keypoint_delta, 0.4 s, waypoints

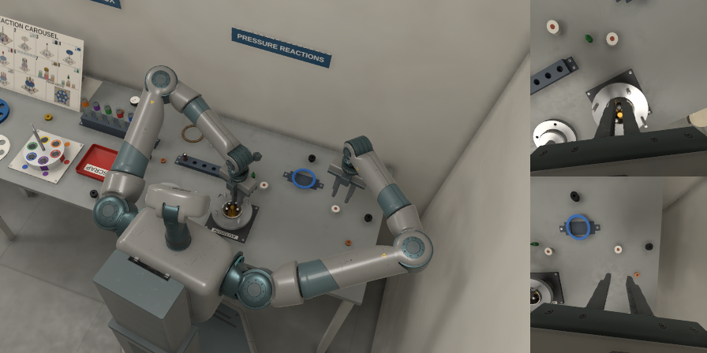R 349 1422 898, 0 100 0, 87 0 -49, 36. L -1 1533 931, 0 100 0, 79 0 -61, 14. Base. Camera 1623, 5 83 56, 100 -6 0

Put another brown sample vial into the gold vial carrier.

R500500500 L500509500495500504505500496 B500500500
